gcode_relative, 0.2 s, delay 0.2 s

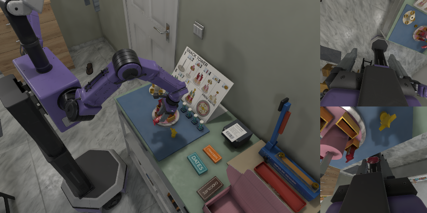R 414 -364 151, -34 22 -91, -51 -86 -1, 38. L 443 226 543, 0 0 -100, 0 -100 0, 94. Base. Camera -56 -882 1056, 43 48 -76, 74 -67 0

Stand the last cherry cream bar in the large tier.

T1 G91 G1 X6.3 Y0.5 Z1.0 A-0.8 B-3.6 C7.4 S0.1
